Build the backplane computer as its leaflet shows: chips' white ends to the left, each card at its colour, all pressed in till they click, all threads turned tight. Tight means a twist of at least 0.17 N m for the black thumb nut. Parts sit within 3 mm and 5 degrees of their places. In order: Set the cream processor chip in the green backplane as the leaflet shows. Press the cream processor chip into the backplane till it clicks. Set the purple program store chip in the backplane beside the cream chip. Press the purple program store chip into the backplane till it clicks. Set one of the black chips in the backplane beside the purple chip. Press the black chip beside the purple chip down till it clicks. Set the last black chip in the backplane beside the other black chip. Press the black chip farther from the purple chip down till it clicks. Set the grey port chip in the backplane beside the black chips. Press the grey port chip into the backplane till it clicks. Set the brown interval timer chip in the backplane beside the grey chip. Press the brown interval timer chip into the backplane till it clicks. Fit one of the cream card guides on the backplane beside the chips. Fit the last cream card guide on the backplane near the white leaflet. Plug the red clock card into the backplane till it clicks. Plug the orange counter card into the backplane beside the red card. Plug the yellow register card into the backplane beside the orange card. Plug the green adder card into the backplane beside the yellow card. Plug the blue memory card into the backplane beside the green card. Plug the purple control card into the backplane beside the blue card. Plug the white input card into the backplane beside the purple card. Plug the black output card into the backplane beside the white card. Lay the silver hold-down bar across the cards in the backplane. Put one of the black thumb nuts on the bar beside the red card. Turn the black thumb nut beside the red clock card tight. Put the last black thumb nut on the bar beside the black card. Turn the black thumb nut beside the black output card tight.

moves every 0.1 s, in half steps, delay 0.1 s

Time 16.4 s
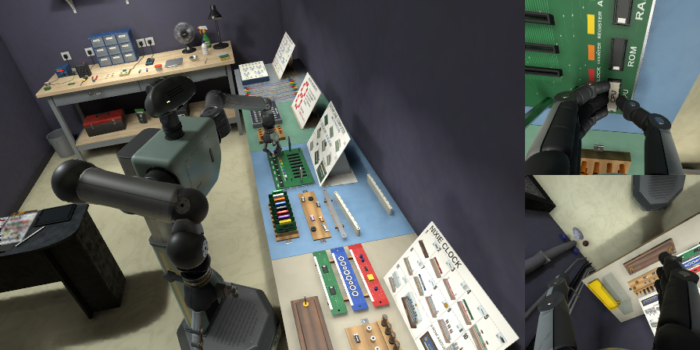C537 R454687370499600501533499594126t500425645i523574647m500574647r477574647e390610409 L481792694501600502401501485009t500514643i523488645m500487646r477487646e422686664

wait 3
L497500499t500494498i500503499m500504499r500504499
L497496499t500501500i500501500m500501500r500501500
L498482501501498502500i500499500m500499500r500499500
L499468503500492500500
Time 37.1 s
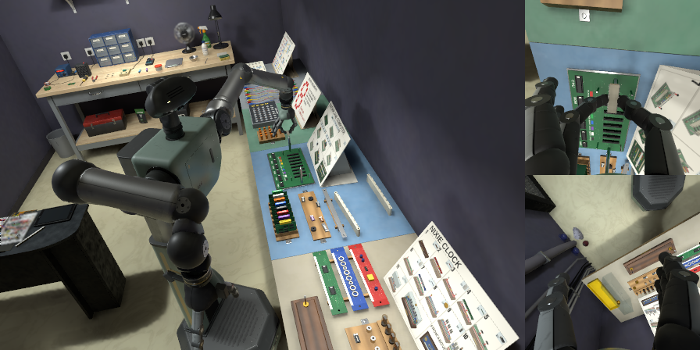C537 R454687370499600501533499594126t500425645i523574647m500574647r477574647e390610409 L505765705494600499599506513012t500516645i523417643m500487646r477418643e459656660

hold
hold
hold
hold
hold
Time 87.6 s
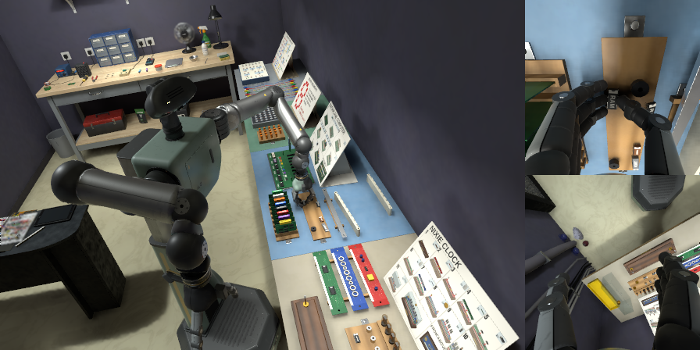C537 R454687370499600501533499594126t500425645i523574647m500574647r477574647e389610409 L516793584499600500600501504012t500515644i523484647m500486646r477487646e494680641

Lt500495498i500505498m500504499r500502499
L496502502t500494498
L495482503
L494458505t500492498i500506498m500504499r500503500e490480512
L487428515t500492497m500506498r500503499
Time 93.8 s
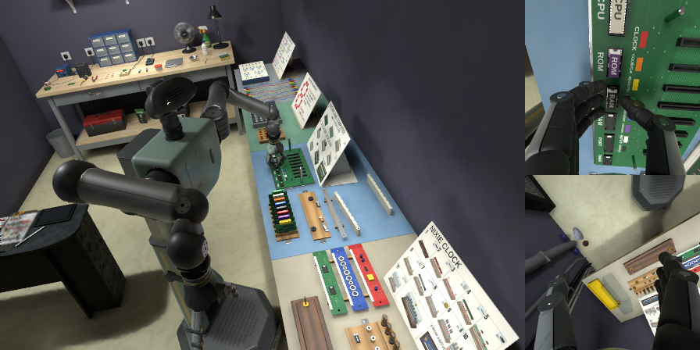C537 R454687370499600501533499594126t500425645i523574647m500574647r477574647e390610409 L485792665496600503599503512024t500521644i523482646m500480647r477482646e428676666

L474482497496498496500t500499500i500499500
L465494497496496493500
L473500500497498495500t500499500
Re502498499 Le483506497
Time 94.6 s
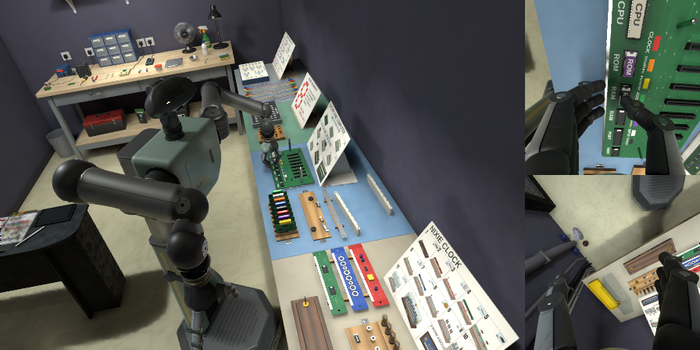C537 R454687370499600501533499594126t500425645i523574647m500574647r477574647e390610409 L480789664500600500599500513022t500521645i523481646m500481647r477482646e419675664

hold
hold
hold
L497498499
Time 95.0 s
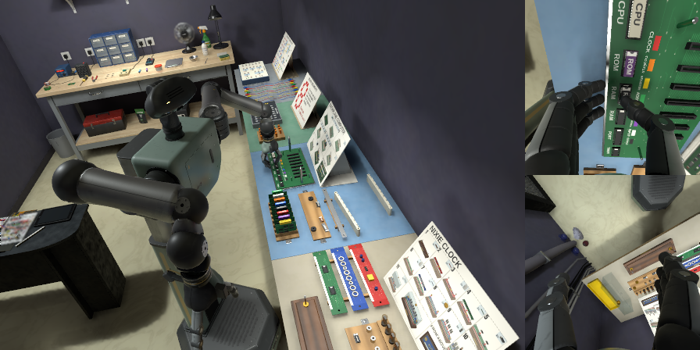C537 R454687370499600501533499594126t500425645i523574647m500574647r477574647e390610409 L480789664500600500599500513022t500521645i523481646m500481647r477482646e419675664

hold
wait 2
L497508499
L497516499
L498518501
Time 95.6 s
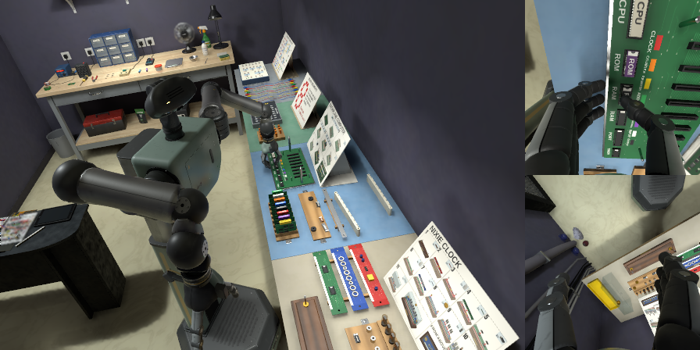C537 R454687370499600501533499594126t500425645i523574647m500574647r477574647e390610409 L480790664500600500599500513022t500520644i523481646m500481647r477482646e419675665

L496522500
L494528501
L493534499t500504502
L491532500t500505503
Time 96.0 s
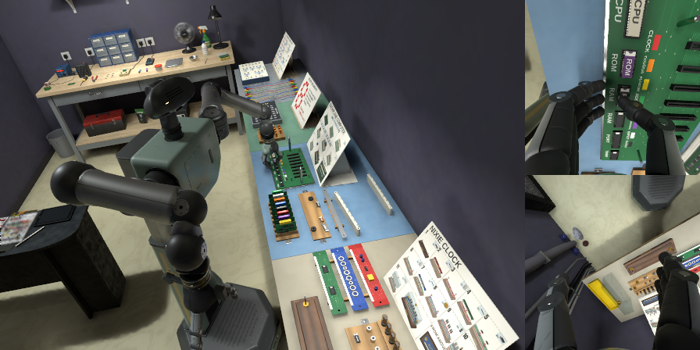C537 R454687369500600501533499594126t500425645i523574647m500574647r477574647e390610409 L481791664502600501599497514018t500517642i523481646m500481647r477482646e419675665

L488530499496500506500t500507505
Lt500508506
Lt500509506
Lt500510507
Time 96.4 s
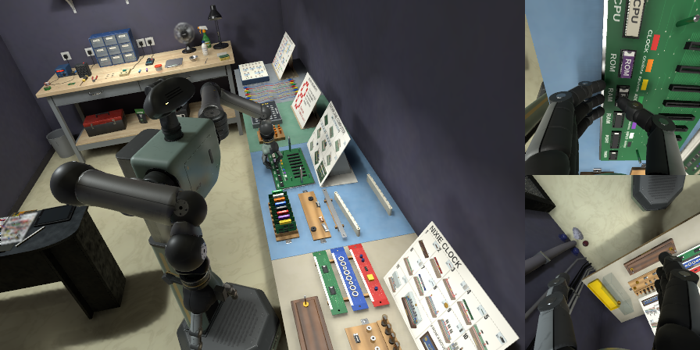C537 R453688369500600501533499594126t500425645i523574647m500574647r477574647e390610409 L481791664503600501599496514018t500516641i523481646m500481647r477482646e419676665

Lt500511507
L488526499t500508505m500501499
L490508498t500504502i500501500m500502499
L494484492t500505503m500501500e503496501
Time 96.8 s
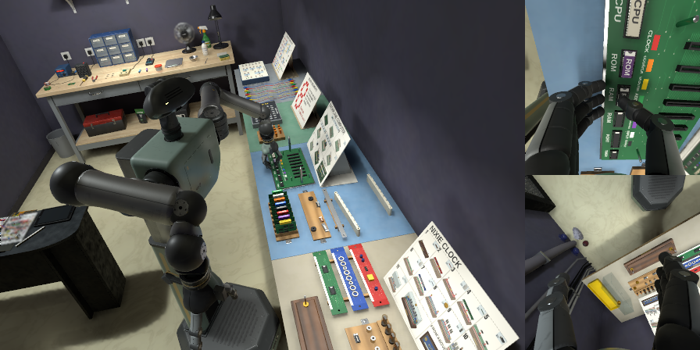C537 R453688369500600501533499594126t500425645i523574647m500574647r477574647e390610409 L480790664503600501599497514019t500518644i523481646m500481647r477482646e419675664

L511458468497500508500e508494503
L525438438499500507500t500501500e522492505
L529448405499500507500t500499499e544498507
L533470386499500507500i500499500e569502508
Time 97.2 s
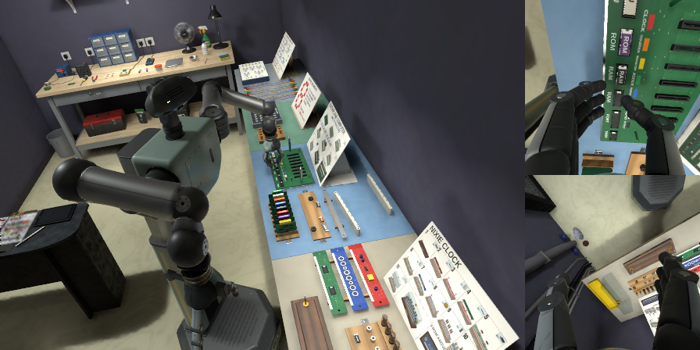C537 R454687370499600501533500594126t500425645i523574647m500574647r477574647e390610409 L483782655499600499599502514022t500521646i523482646m500482647r477481646e420674665

L538482379499500507500e597496508
L543488379499500507500e616496501
L547490383497500508500
L553490387497500508500
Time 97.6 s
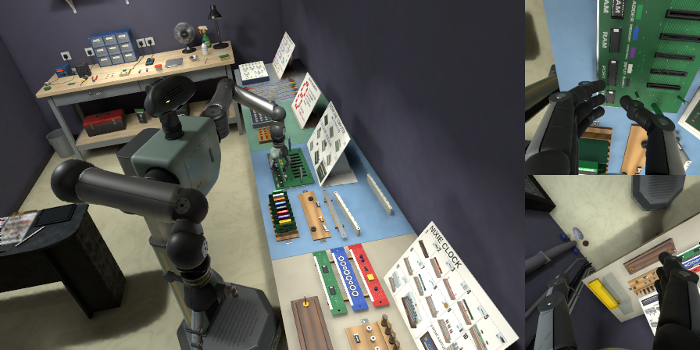C537 R454687370499600501533499594126t500425645i523574647m500574647r477574647e390609409 L492778629493600499599507514021t500520645i523481646m500482647r477481646e439674666

L562488391497500508500
L571486396499500507500
L580486405499500507500
L588488412498500505500
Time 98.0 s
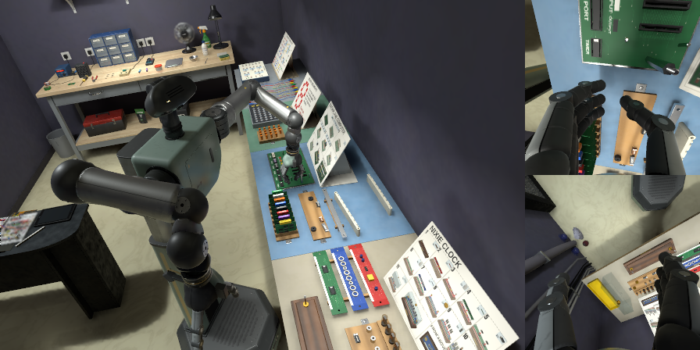C537 R454687370499600501533499594126t500425645i523574647m500574647r477574647e389609409 L507775606487599499598513513021t500520645i523481646m500482647r477481646e468676659

L593494412496498506500
Re504502498 L588506416497500508500e609492413
L575532423498500505500e596490410
L557552439499500503500e576506420
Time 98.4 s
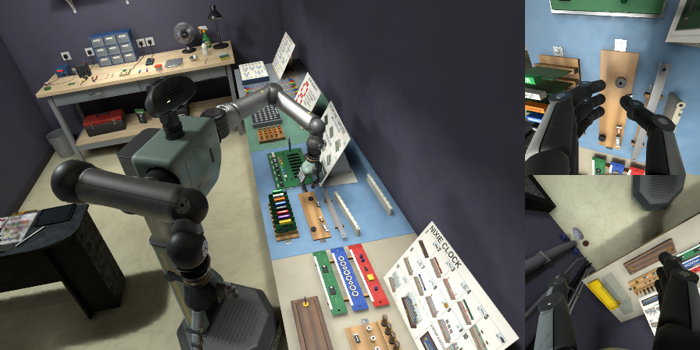C537 R454687370499600501533499594126t500425645i523574647m500574647r477574647e389610408 L527776588482598497597518514021t500520645i523481646m500482647r477481646e493677642

L531556458
L514546478500500500500
L503526492
hold
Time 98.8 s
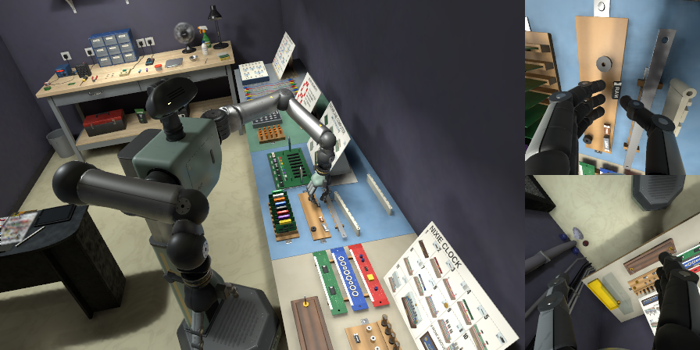C537 R454687370499600501533499594126t500425645i523574647m500574647r477574647e389610409 L533787580480598498597520514021t500520645i523481646m500482647r477481646e504679629

L498500501
hold
hold
hold
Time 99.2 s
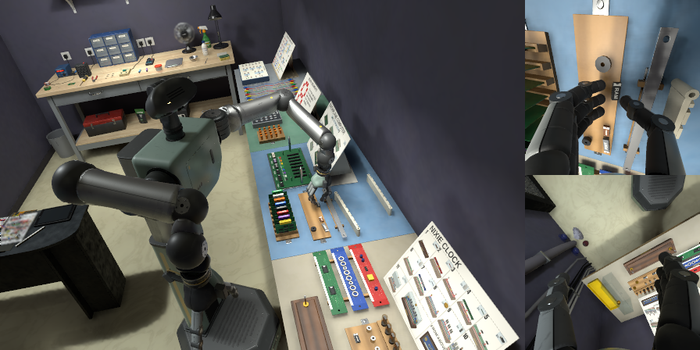C537 R454687370499600501533499594126t500425645i523574647m500574647r477574647e389610409 L533787580480598497597520514021t500520645i523481646m500482647r477481646e504680629

hold
hold
L498514501
L498528501500502500500
L499532503
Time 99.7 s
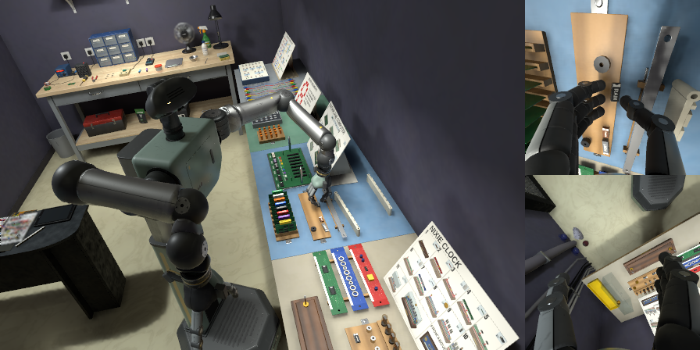C537 R454687370499600501533499594126t500425645i523574647m500574647r477574647e389610409 L533790580480598497597520514021t500520645i523481646m500482647r477481646e505680629

L498526501t500499500i500501500m500502499r500501500
L498514501t500496500i500504500m500505499r500504500
L498506501m500505500
Lt500496500i500504500r500504500
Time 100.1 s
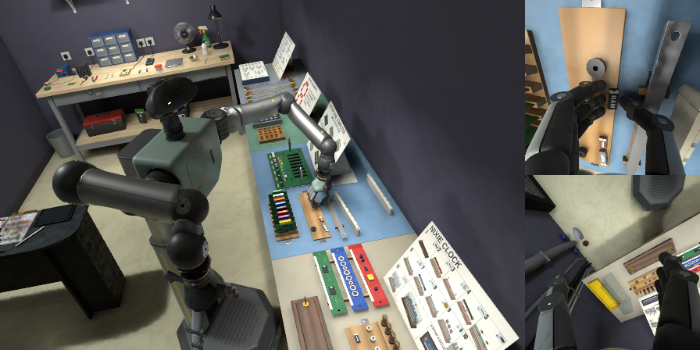C537 R454687370499600501533499594126t500425645i523574647m500574647r477574647e389610409 L533794580480598498597520513017t500519645i523483646m500484646r477483646e505683627

L498502501i500502500m500501500r500501500
Lt500493498i500504499m500505499r500503499
Lt500487495i500507498m500508497r500506498
Lt500484493i500508497m500510497r500508498
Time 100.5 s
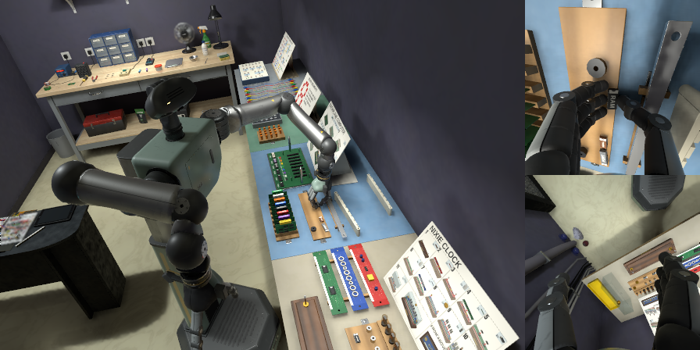C537 R454687370499600501533499594126t500425645i523574647m500574647r477574647e389610409 L533794580480598498597520513013t500515644i523486646m500485647r477486646e506683627

Lt500487494r500506498
Lt500489495m500511497
L498496501t500490496i500505499m500510497r500504499
L496488502499500498500t500491496i500504499r500503499
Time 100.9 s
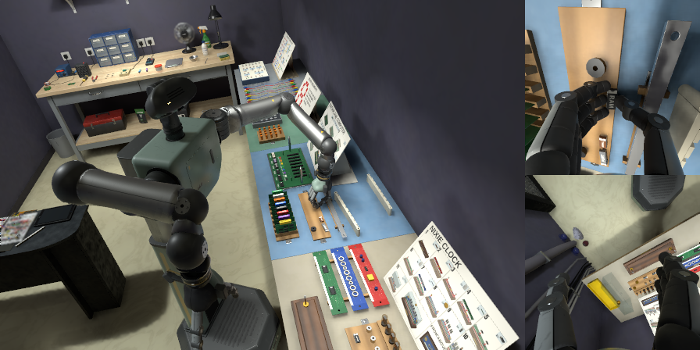C537 R454687370499600501533499594126t500425645i523574647m500574647r477574647e389610409 L533794580480598497597520513010t500513643i523488645m500485647r477489645e506683627

L491486500501500493500t500492497m500508497
L484490499502500486500t500493497i500503499
L476494496503500479500t500494498i500502499m500507498r500502499
L475498495502500477500t500495498
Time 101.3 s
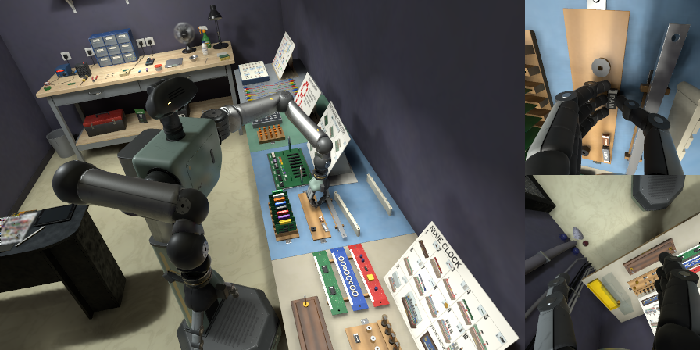C537 R454687370499600501533499594126t500425645i523574647m500574647r477574647e389610409 L531792579487599498598513513010t500513644i523488646m500486647r477489646e503682630

L480504496501500484500m500506498r500501499
L490508498500500491500t500496499i500501500m500505499r500501500
Lt500499500m500502500
L498502501t500500499i500499500m500499500r500500501
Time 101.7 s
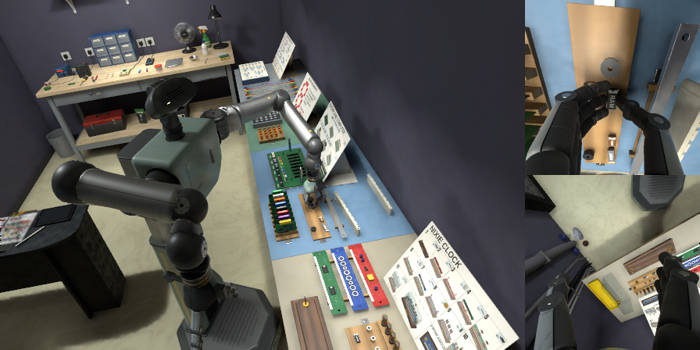C537 R454687370499600501533499594126t500425645i523574647m500574647r477574647e389610409 L528793579498600499599502513011t500514644i523488646m500485647r477488646e500682634

Lt500500499r500499500
Lt500501500i500499500m500499500
Lt500501500i500498500m500498500r500498499
Lt500503500i500497500m500496500r500497500
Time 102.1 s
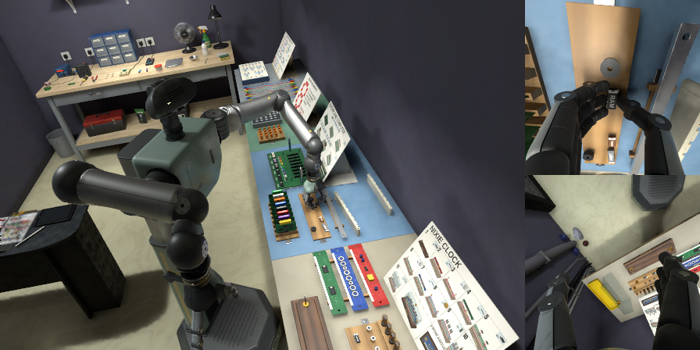C537 R454687370499600501533499594126t500425645i523574647m500574647r477574647e389610409 L529793579498600499599502513013t500515644i523487646m500485647r477487646e500682634

hold
Lm500496500
Lt500501500r500499500
Lt500500501i500500501m500501500r500500501
Lt500498501i500502501m500504500r500502501
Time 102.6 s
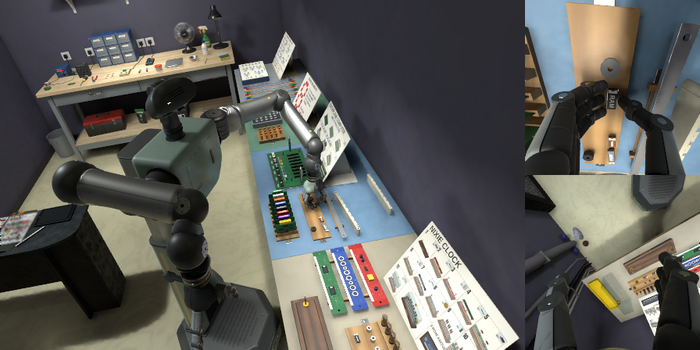C537 R454687370499600501533499594126t500425645i523574647m500574647r477574647e389610409 L528793579498600499599502513019t500517644i523484646m500481646r477485646e500682634

L498502501
Lt500501500i500501500m500501500r500501500
L498504501t500494498i500505499m500503499r500504499
L498506501t500487495i500508497m500506498r500507497
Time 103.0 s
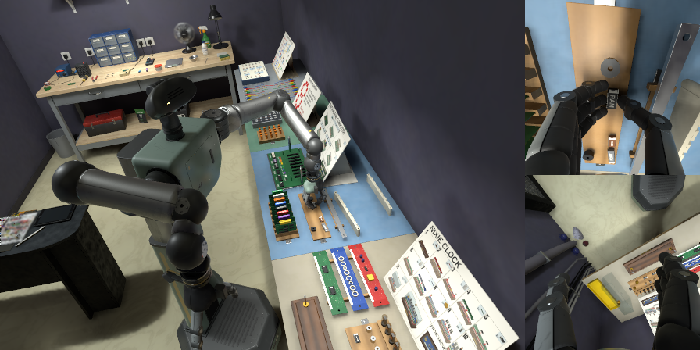C537 R454687370499600501533499594126t500425645i523574647m500574647r477574647e389610409 L528793579498600499599502513015t500517645i523485647m500484646r477486647e500682634

Lt500483493i500510497m500508497r500509497
Lt500486494m500508497
Lt500488495i500507498r500506498
L497500504t500491496i500505498m500507498r500505498
L495484507t500492497m500506499r500504499
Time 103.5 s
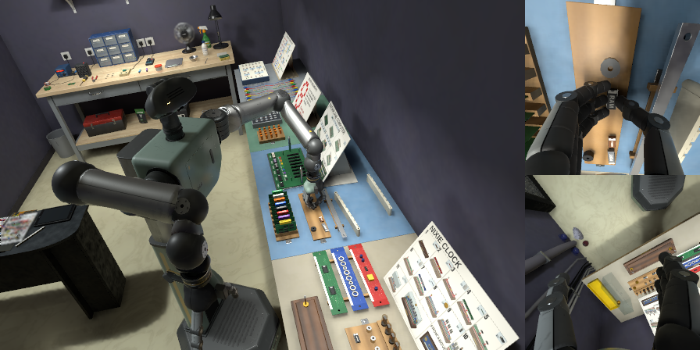C537 R454687370499600501533499594126t500425645i523574647m500574647r477574647e389610409 L528794579498600499599502513009t500513643i523489646m500486646r477489646e500682634

L491464513i500504499m500505499r500503499
L478444531t500493498
L462438550t500494498i500503499m500504498r500503499e451474551
L448450561t500496498i500502499r500502499e439478557
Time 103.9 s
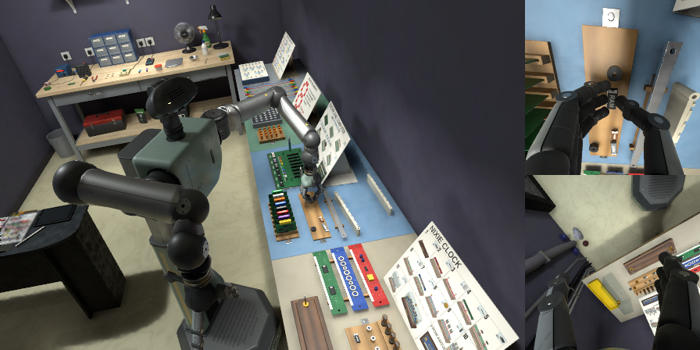C537 R454687370499600501533499594126t500425645i523574647m500574647r477574647e389610409 L525785583498600499599502513010t500513644i523488646m500486646r477489646e496680639

L439470561t500497499m500502499r500501499
L443488555t500498500i500501500m500501500
L451500546t500498499m500502500
L448506553t500496499r500501500
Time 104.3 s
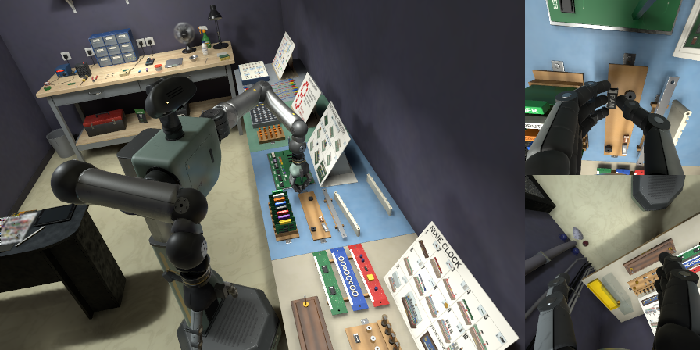C537 R454687370500600501533499594126t500425645i523574647m500574647r477574647e389610409 L513780596498600499599502513011t500514644i523488646m500485646r477489646e481677652

L437508567503500501500m500503499
L429510586t500497499
L429510595t500498499m500502499r500501500
L438512604t500499500m500501500e377498532
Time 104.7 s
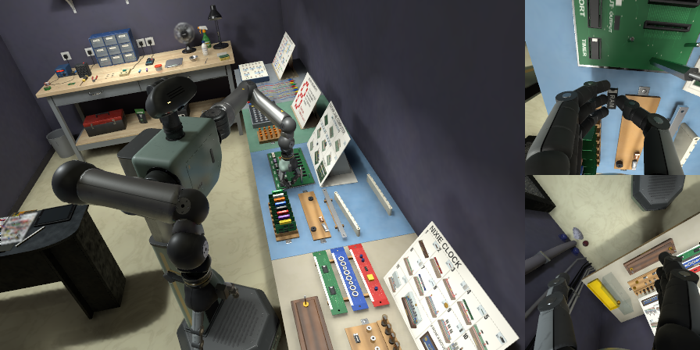C537 R454687370499600501533499594126t500425645i523574647m500574647r477574647e389610409 L500782611498600500599502513011t500514644i523488647m500485646r477488646e463677661

L448512611i500501500r500500501e384496522
L464510612t500499500e401496511
L473510616501498502500i500499500e422492505
L482508607t500499500e445494501
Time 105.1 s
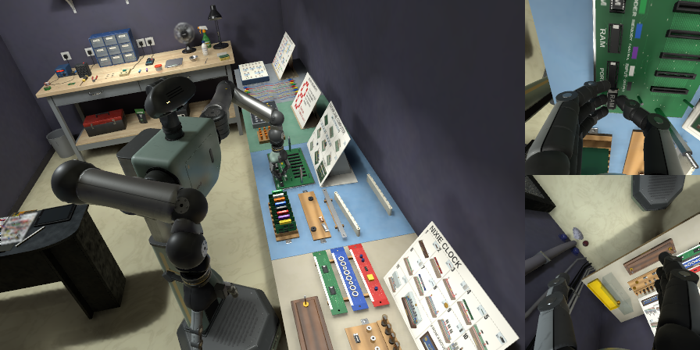C537 R454687370499600501533499594126t500425645i523574647m500574647r477574647e390610409 L490784635498600499599503513012t500515645i523488647m500485647r477488647e437676666

L483510596r500500499e462492499
L487520560e486502498
L494528528i500501500m500501500
L499520507
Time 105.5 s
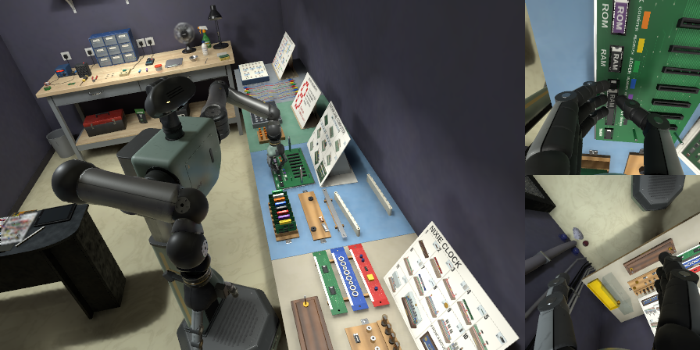C537 R454687370499600501533499594126t500425645i523574647m500574647r477574647e390610409 L487788652497600499599503514012t500515645i523487647m500485647r477488646e429675666

Lt500500499
hold
hold
hold
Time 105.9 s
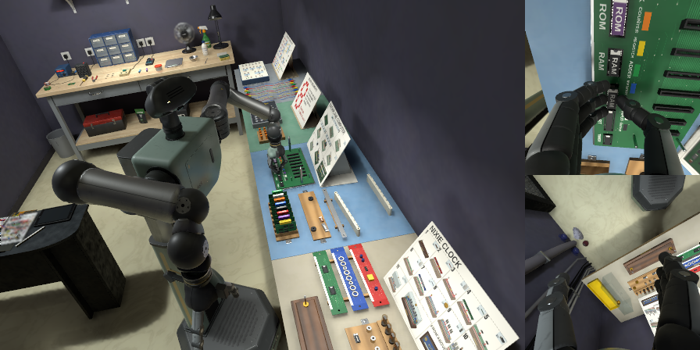C537 R454687370499600501533499594126t500425645i523574647m500574647r477574647e390610409 L487790652497600500599503514012t500515645i523487647m500485647r477488646e430676666

Lt500499500r500501500
Lt500496499i500502499m500502499r500502500
hold
hold
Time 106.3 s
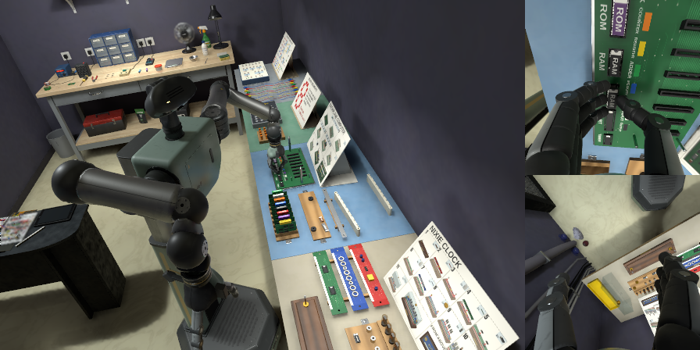C537 R454687370499600501533499594126t500425645i523574647m500574647r477574647e390610409 L487790652497600500599503514011t500515644i523488647m500485647r477488647e430676666

hold
L497502499502500499500t500499500i500501500
L496506497504500498500m500501500
L496506497504500498500i500500501r500500499
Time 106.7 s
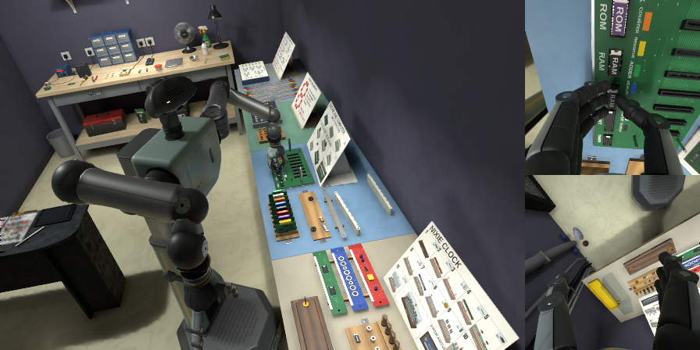C537 R454687370499600501533499594126t500425645i523574647m500574647r477574647e390610409 L487790652497600500599502514011t500514645i523488646m500486646r477488647e430676666

L497506499
L497506499
L497506499i500501499
Lt500499500r500500501
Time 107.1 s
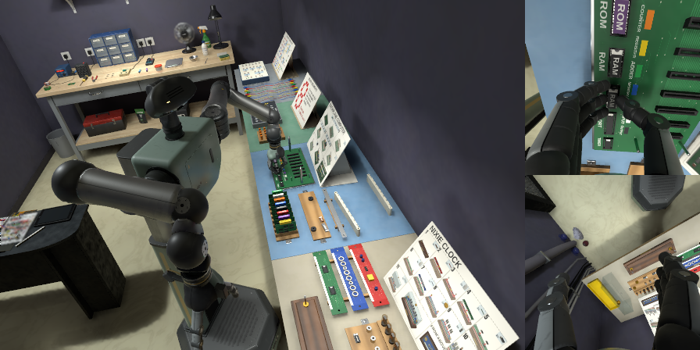C537 R454687370499600501533499594126t500425645i523574647m500574647r477574647e390610409 L487792652498600502599502514011t500515645i523487647m500485647r477488646e430676666

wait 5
Lm500500499
Lt500499500i500501500m500500499
Lt500501500i500499500m500499500
Lr500499500
Lt500502500i500498500m500499501r500498500
Lt500502500i500498500m500498500
Lt500504500i500496500m500497500r500495500
Lt500506500i500494500m500496500r500493500
Lt500506500i500495500m500498500r500493500
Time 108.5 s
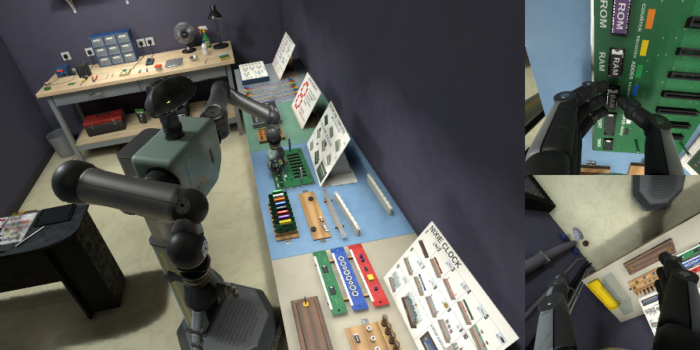C537 R454687370499600501533499594126t500425645i523574647m500574647r477574647e390610409 L487792652498600502599502514016t500517645i523485647m500483647r477486647e431676666

Lt500505500i500497500m500499500
L498496501t500504500r500499500
L494484501
L487474500t500499500
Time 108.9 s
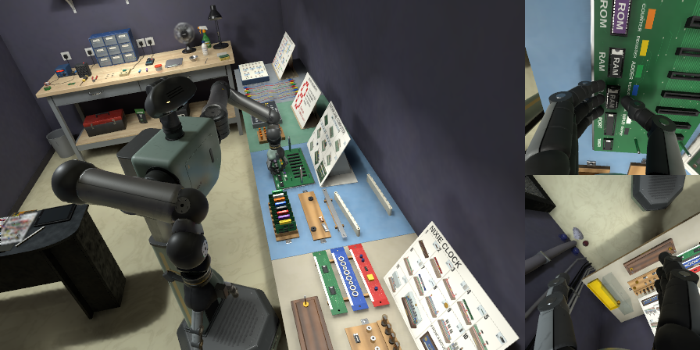C537 R454687370499600501533499594126t500425645i523574647m500574647r477574647e390610409 L487792652498600502599502514024t500522645i523481647m500481647r477480647e430676666

L474482497498502496500t500498500
L467494496496502496500
L475500499t500498500
hold
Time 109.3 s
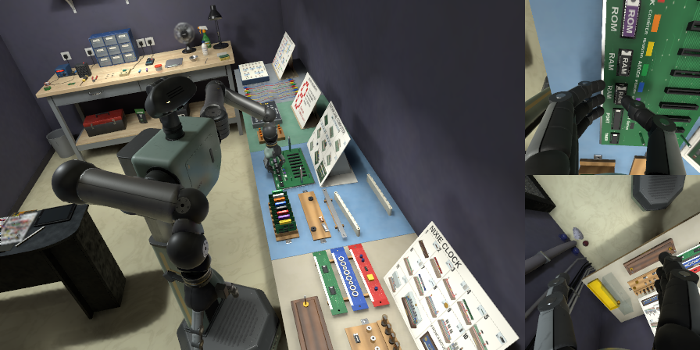C537 R454687370499600501533499594126t500425645i523574647m500574647r477574647e390610409 L482789652500600500599500513023t500522645i523481647m500481647r477481647e423674665

hold
hold
hold
L497498499
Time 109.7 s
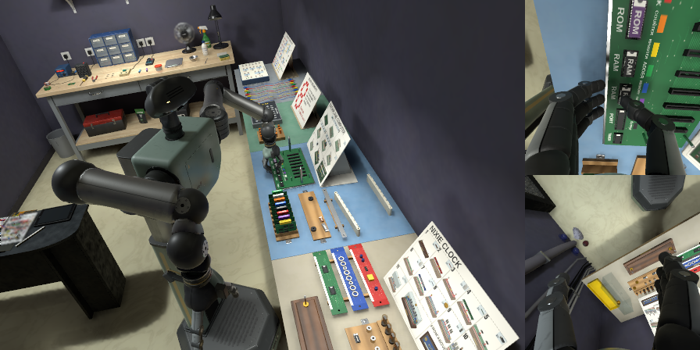C537 R454687370499600501533499594126t500425645i523574647m500574647r477574647e390610409 L482789652500600500599500513022t500521645i523481647m500481647r477481647e423674665

hold
L497506499e500506500
L498514501e501508502
L500518500e505508502
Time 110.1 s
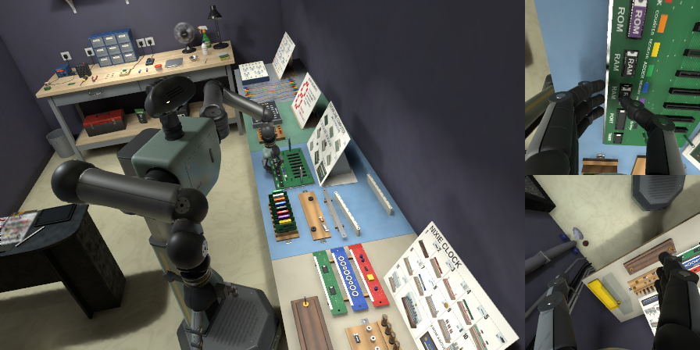C537 R454687370499600501533499594126t500425645i523574647m500574647r477574647e390610409 L481789652500600500599500513022t500521645i523481647m500481647r477481647e422674665

L496522502
L494528501t500503502
L491532500t500505503
L491532500
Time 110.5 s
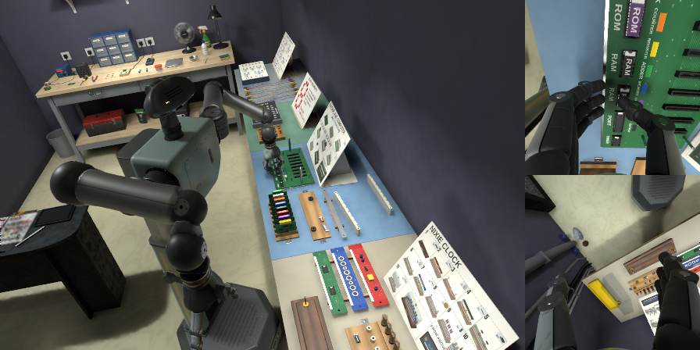C537 R454687369500600501533499594126t500425645i523574647m500574647r477574647e390610408 L482791652502600500599498514018t500517642i523481647m500481647r477481647e423675665

Lt500507505
Lt500509506
Lt500510506
Lt500511507
Lt500512507
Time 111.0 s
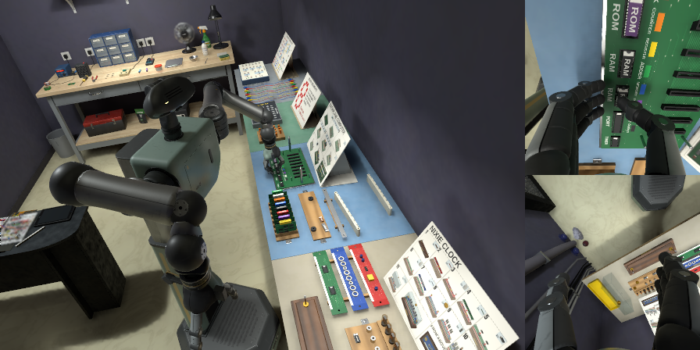C537 R453688369500600501533499594126t500425645i523574647m500574647r477574647e390610408 L483791652504600501599496514017t500516642i523481647m500481647r477481647e422675665

L488526499t500514507m500499500
L488508499t500515507
L493486495t500515506
L511462472e513494503
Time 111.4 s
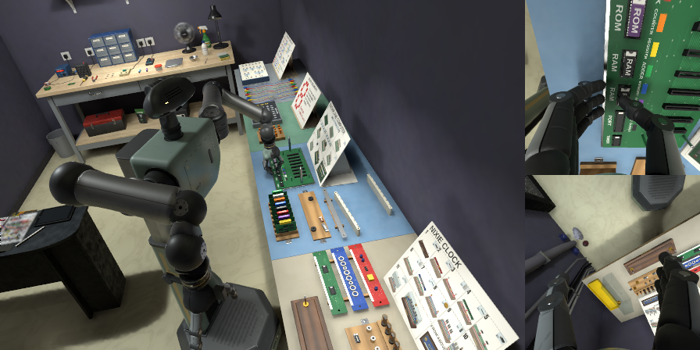C537 R453687369500600501533499594126t500425645i523574647m500574647r477574647e390610409 L481790652502600500599497514022t500520645i523481647m500481647r477481647e421675665

L527442446t500503501e522498505
L539450416501498502500t500494497e552504506
L547470396501496502500t500492496e585512505
L551484388t500493497
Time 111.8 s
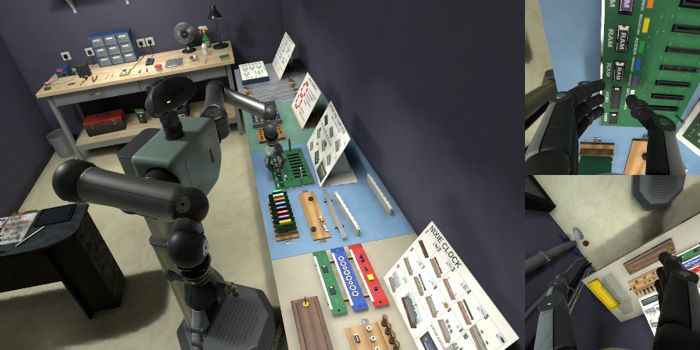C537 R454687370499600501533500594126t500425645i523574647m500574647r477574647e390610409 L487781641500600500599500514031t500529648i523481647m500480647r477481647e426675665

L552490389498496501500t500496498
L554490388498496501500
L551490390498496501500
L551488386
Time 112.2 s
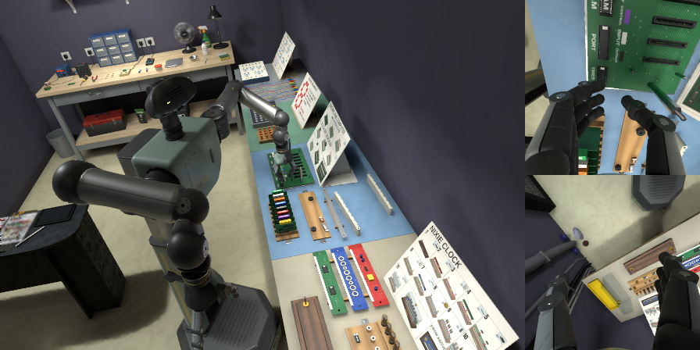C537 R454687370499600501533499594126t500425645i523574647m500574647r477574647e390610409 L499778617499600500599501517024t500522645i523481647m500480647r477481647e451677664

L550490388500496500500
L551490388500496500500
L551490388498496501500e621492425
L551488388498496501500e609490417
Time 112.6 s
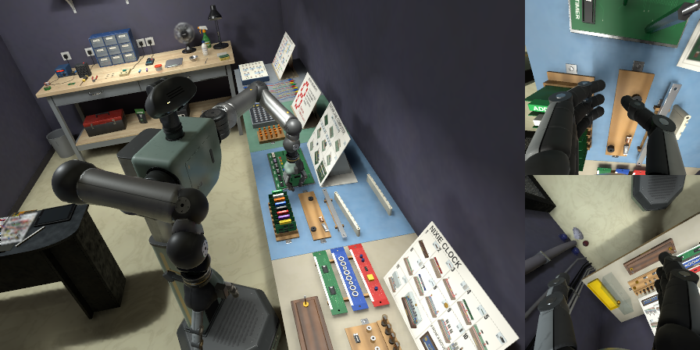C537 R454687370499600501533499594126t500425645i523574647m500574647r477574647e390610409 L510776593499600500598501519024t500522645i523481647m500480647r477481647e479677653

L552488389e601492407
L549490391498498501500
L551490390498496501500
L551496390
